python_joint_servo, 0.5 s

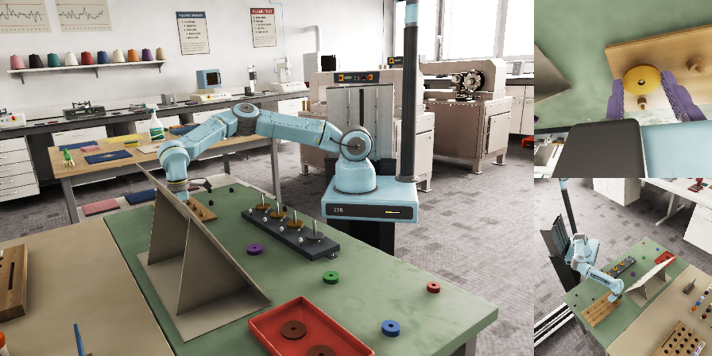R joints -100 -72 -113 70 -91 91 -4, 457 -503 43, 0 0 -100, -64 -77 0, 47. Torso joints 524. Base. Camera 1408 132 481, -90 -32 -29, -31 95 -8
arm.servo_j([-1.745, -1.254, -1.973, 1.224, -1.591, 1.583, -0.063])
arm.gripper.move(0.047)
torso.move(0.524)
base.move(0.000, 0.000, 0.000)

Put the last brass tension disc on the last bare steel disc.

arm.servo_j([-1.734, -1.165, -1.911, 1.450, -1.572, 1.567, 0.147])
arm.gripper.move(0.037)
